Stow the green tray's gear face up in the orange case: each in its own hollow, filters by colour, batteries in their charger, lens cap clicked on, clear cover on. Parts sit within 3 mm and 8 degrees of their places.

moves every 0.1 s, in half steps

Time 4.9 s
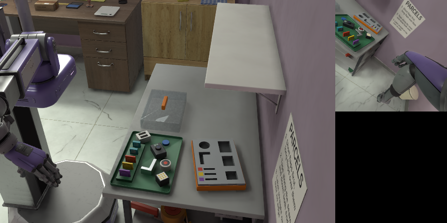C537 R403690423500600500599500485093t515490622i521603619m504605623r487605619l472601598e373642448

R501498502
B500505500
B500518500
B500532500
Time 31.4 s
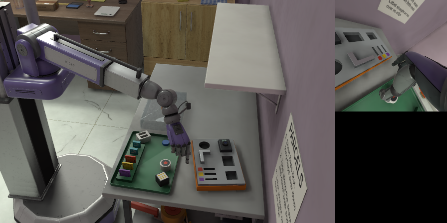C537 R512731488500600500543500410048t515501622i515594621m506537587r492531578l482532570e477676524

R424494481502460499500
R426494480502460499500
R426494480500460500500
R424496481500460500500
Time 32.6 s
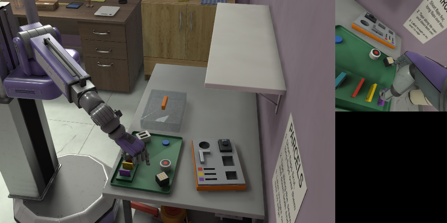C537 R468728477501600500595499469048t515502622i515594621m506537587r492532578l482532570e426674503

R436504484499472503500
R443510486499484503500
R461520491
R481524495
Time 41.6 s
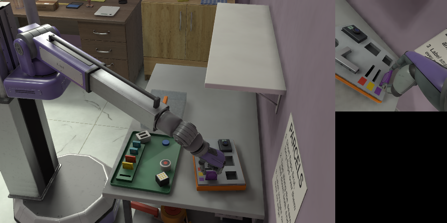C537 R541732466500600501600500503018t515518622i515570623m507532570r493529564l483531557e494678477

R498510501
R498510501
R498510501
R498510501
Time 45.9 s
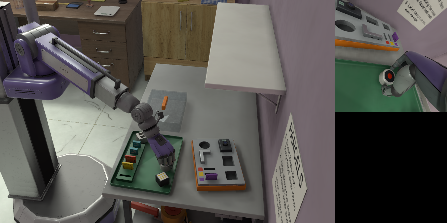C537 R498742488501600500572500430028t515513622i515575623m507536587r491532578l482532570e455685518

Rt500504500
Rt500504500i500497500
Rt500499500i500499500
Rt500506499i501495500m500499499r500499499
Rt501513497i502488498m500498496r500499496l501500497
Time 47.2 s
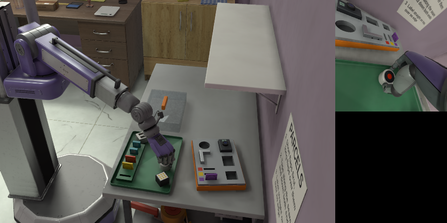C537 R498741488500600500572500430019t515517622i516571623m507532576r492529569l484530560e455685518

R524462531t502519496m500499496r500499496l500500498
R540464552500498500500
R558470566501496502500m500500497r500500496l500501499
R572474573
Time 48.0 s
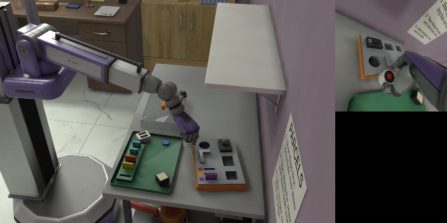C537 R525731510500600500574500433019t515517622i516571623m507533570r492528565l483531557e477676534

R587486525502496499500
R575496517
R554506509
R530518504
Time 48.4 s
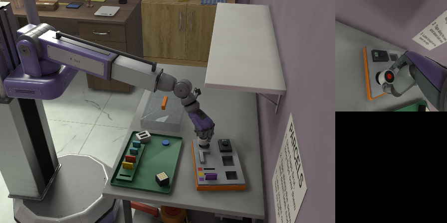C537 R538730513499600500575501434019t515517622i516571623m507533570r492528565l483531557e491676536

R510520502
hold
hold
hold
Rt503519496
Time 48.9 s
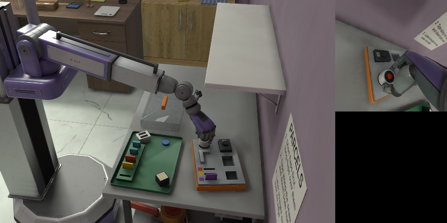C537 R539733513500600500575500434019t515517622i516571623m507533570r492528565l483531557e493678537

hold
hold
hold
R499500498
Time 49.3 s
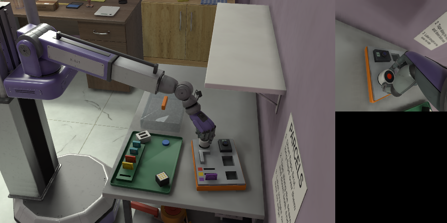C537 R539733513500600500575500434019t516517622i516571623m507533570r492528565l483531557e492678537

R501502497
R501506497
R499508498
R497510499
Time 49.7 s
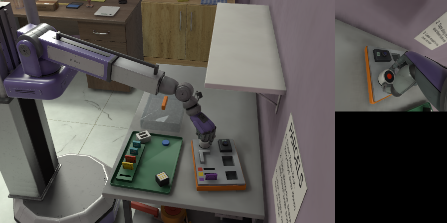C537 R540734513500600500575500434019t516517622i516571623m507533570r492528565l483531557e493679536

R497510499
R498510501
R500510500
R500510500
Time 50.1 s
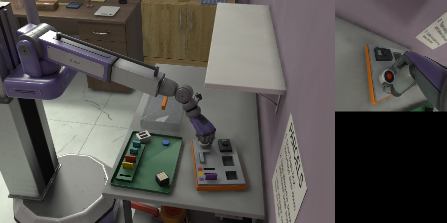C537 R540737513500600500575500434019t516517622i516571623m507533570r492528565l483531557e493682536

R499510498
R497506499
hold
hold
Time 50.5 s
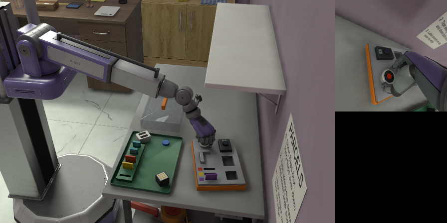C537 R540739513500600500575500434019t516517622i516571623m507533570r492528565l483531557e493683536

R498500501498500501500
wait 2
R499498498t501512498i501488498l501500500
Rt500503500i500497500r500500499l501500500
Rt500499500i500501500r500500501l500500501
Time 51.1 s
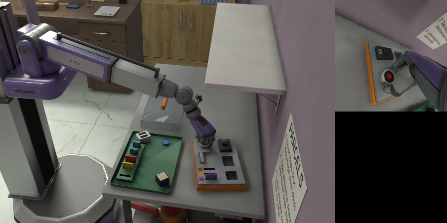C537 R540739513499600500575500434021t516517622i516572623m507533570r492528565l484531556e493683536

R498498501r500500501l500500501
Rt500499500i500501500r499500500
Rt500499500r500500499
Rt500496500i500503500
R498494501t500495500i500506500m500501507r500500503l500500505
R497478503t499496500i500507500m500501511r499501506
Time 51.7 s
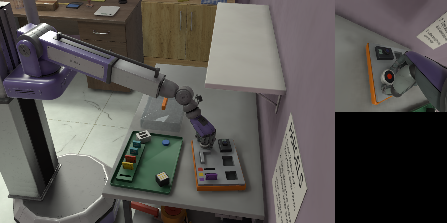C537 R540738513499600500575500434027t516512622i516576623m507533571r492528566l483531558e493683537

R494462511t499499500i500506500m500502511l499501510
R486458537500504500500t499502500m499503510l499501506
R475466568500506500500r500502505
R468474595500508500500m500502504r500502505l500501502
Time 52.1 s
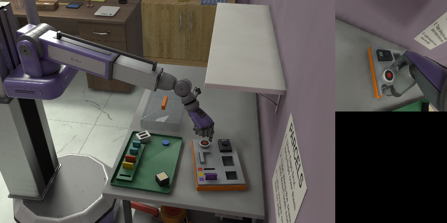C537 R538732518499600500574500433031t515512622i516582623m506535583r491529572l482531565e491677543

R463478608500508500500m500501502r500501503l501501502
R460480614500508500500r500501503l501501505
R459482614502508499500m500500501
R459482616502508499500l500500502
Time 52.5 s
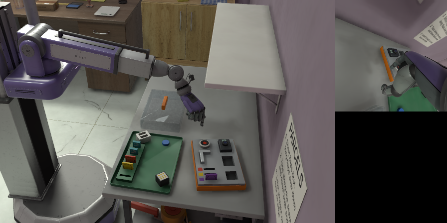C537 R530728542500600499570499428031t515513622i516582623m506536586r492531578l482532569e483674563

R461482615500508500500l500500501
R462482617501508502500l500500501
R459484616501508502500
R459484616503508501500
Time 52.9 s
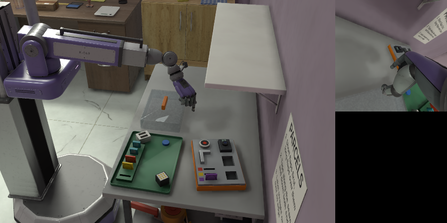C537 R522725565500600499565499424031t515513622i516582623m506536587r492532578l482532570e476671583

R461484615503508501500
R462482617503508501500
R461482615501506502500
R461482615500508500500
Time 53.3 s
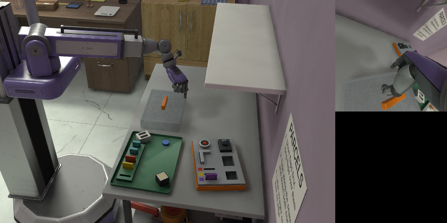C537 R515721587500600499561499421031t515513622i516582623m506536587r492532578l482532570e470668602

R459482616501508502500
R461484615503508501500
R461482615503508501500
R462484613503508501500
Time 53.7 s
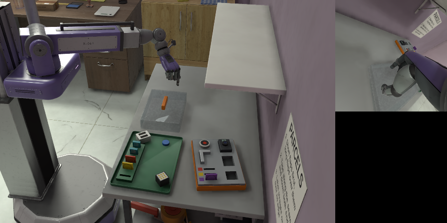C537 R508719607501600499557499418031t515513622i516582623m506536587r492532578l482532570e465666622

R463484610501506502500
R468492597501504502500
R474500579501504502500
R482514549
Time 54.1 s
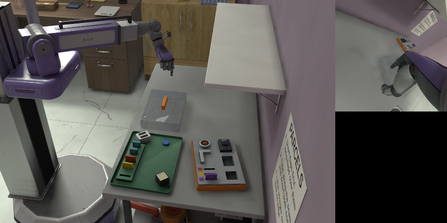C537 R501717630501600499553499415031t515513622i516582623m506536587r492532578l482532570e461664639

R492524526
R497520508
hold
hold
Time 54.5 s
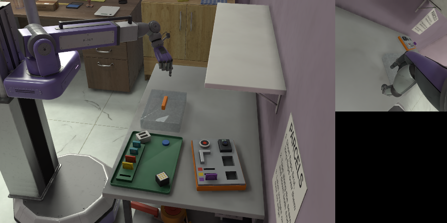C537 R500720633500600499553500415031t515513622i516582623m506536587r492532578l482532570e461667642

hold
hold
hold
R500498496
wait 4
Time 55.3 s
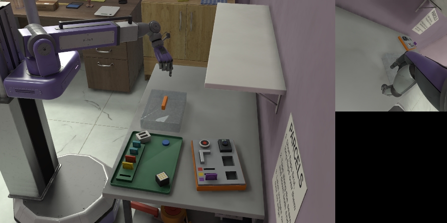C537 R500720633500600499553500415031t515513622i516582623m506536587r492532578l482532570e461667641

B500496500
B501489500
B501481500
B501473500
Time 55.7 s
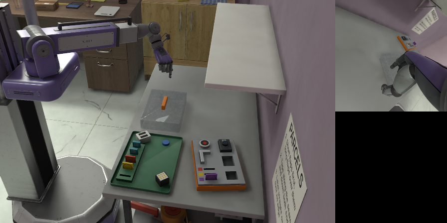C537 R500720628500600499553500415031t515513622i516582623m506536587r492532578l482532570e460667637

B502465499
B502457499
B503452499
B503445500
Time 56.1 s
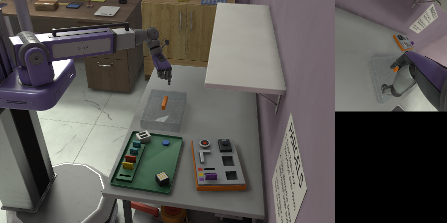C537 R498720609500600499553500415031t515513622i516582623m506536587r492532578l482532570e459667620

B503441499
B503434499
B503432499
B504429499
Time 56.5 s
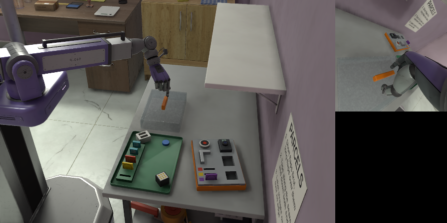C537 R495720582500600499553500415031t515513622i516582623m506536587r492532578l482532570e457667594

B504427499
B504425499
B503423499
B503423499
